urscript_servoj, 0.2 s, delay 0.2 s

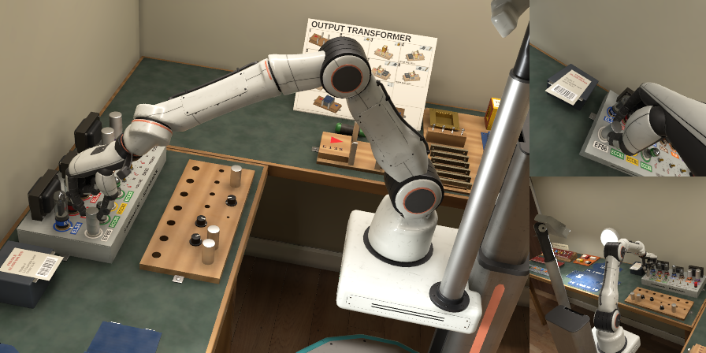R joints -15 30 88 -32 31 29, 775 166 120, 3 2 -100, 100 -7 3, 10, tips 22 44 176, 23 88 178, 9 64 89, -14 61 79, -31 60 72. Torso joints 516. Base. Camera 232 1339 1152, 10 -81 -58, -98 -19 9
servoj([-0.2560, 0.5167, 1.5375, -0.5644, 0.5447, 0.5137])
rq_move(236)
set_thumb([0.022, 0.044, 0.176])
set_index([0.023, 0.088, 0.178])
set_middle([0.009, 0.064, 0.089])
set_ring([-0.014, 0.061, 0.079])
set_little([-0.031, 0.060, 0.072])
set_torso([0.516])
set_base([0.000, 0.000, 0.0000])

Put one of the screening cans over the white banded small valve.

servoj([-0.2566, 0.5192, 1.5439, -0.5707, 0.5349, 0.5266])
rq_move(255)
set_thumb([0.025, 0.067, 0.169])
set_index([0.026, 0.066, 0.171])
set_middle([0.009, 0.063, 0.089])
set_base([0.000, 0.000, -0.0004])
